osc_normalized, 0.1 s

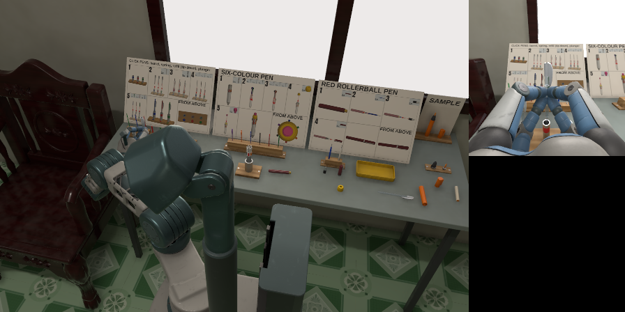R 471 -657 152, -3 -100 0, -71 2 -70, 4, tips 0 -12 156, 12 0 156, 0 12 156, -11 0 156. Base. Camera -158 508 1181, 16 -72 -68, -98 -21 -1

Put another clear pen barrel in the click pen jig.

[0.001, -0.010, -0.065, 0.000, 0.000, 0.000, 1.00, 0.000, 0.000, 0.000, 0.000, 0.000, 0.000, 0.000, 0.000, 0.000, 0.000, 0.000, 0.000, 0.000, 0.000, 0.000]
